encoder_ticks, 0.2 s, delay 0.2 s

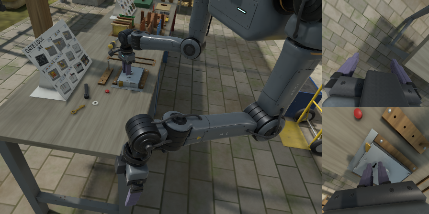R joints -3 -3 44 90 8 -86 105, 292 -505 76, 0 -1 -100, 39 -92 0, 18. L joints -5 0 1 106 2 -92 -3, 440 253 179, 18 0 -98, 0 -100 0, 94. Torso joints 700. Base. Camera 507 589 761, -29 -71 -64, -95 30 10
2012,2009,2549,3077,2141,1074,3243,18,1995,2045,2057,3257,2074,1007,2013,94,700,0,0,2048

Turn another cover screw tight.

2020,2024,2603,3060,1961,1075,2998,18,1995,2045,2057,3257,2074,1007,2013,94,700,0,0,2048
